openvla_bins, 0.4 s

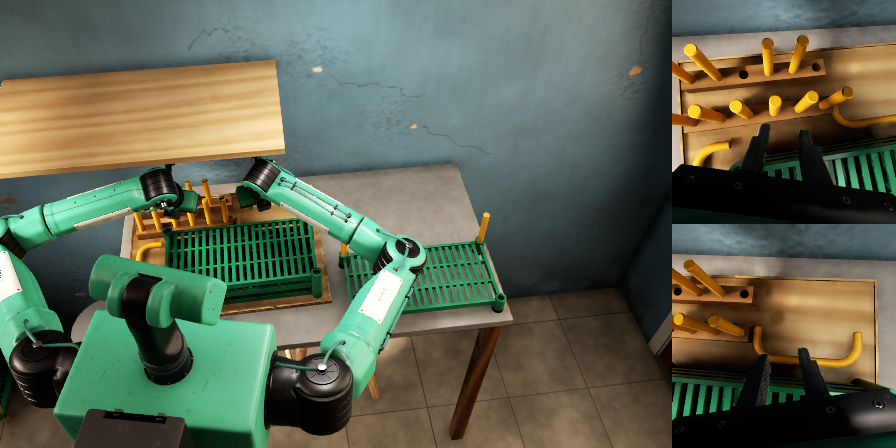R -205 -57 1682, -17 24 96, 93 -28 23, 32. L -388 -37 1664, 8 22 97, 99 11 -11, 32. Base. Camera 1363, 0 -66 -75

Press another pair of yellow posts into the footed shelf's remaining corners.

67 119 133 117 108 100 74 91 119 135 120 117 118 73 128 128 128
